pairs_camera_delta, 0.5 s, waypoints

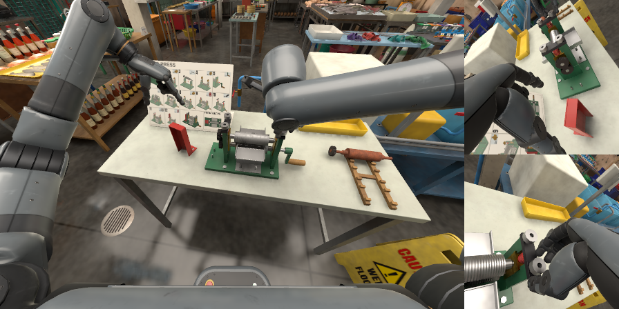R 158 -74 472, 0 66 75, 75 -49 43, 33, tips 17 22 123, 26 72 125, 6 72 124, -13 40 64. L -227 -183 523, 0 66 75, -99 9 -8, 70, tips 17 13 122, 29 -105 124, 6 -44 75, -13 -40 67. Base. Head 0 49. Camera 1312, 0 -66 -75

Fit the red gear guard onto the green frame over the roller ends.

R: position x=-4 y=-62 z=-32 rotation rx=-0.3 ry=+0.2 rz=+0.3 grip=-2 thumb thumb_x=+0 thumb_y=+1 thumb_z=+0 index index_x=+0 index_y=-1 index_z=+0 middle middle_x=+0 middle_y=-1 middle_z=+0 ring ring_x=+0 ring_y=+0 ring_z=+2 | L: position x=+12 y=+13 z=+5 rotation rx=+0.0 ry=+9.4 rz=+10.7 grip=-18 thumb thumb_x=+0 thumb_y=-13 thumb_z=+2 index index_x=-1 index_y=+13 index_z=+1 middle middle_x=+0 middle_y=+1 middle_z=+0 ring ring_x=+0 ring_y=+0 ring_z=+0 | base forward=+0 left=+0 turn_left=+0.0
